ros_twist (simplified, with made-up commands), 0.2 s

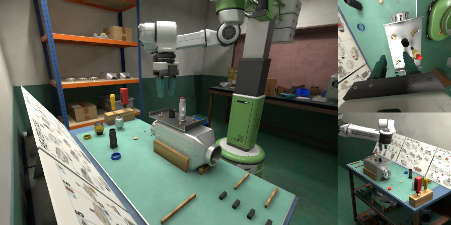R 754 -3 281, 0 0 -100, -100 0 0, 46. Base. Camera 1186 484 407, -65 -70 -30, -74 68 2

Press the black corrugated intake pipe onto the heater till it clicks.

twist: {linear: {x: 0.140, y: -0.173, z: -0.127}, angular: {x: 0.00, y: 0.00, z: 0.00}}
gripper: {position: 0.046}
cmd_vel: {linear: {x: 0.000, y: 0.000}, angular: {z: 0.00}}
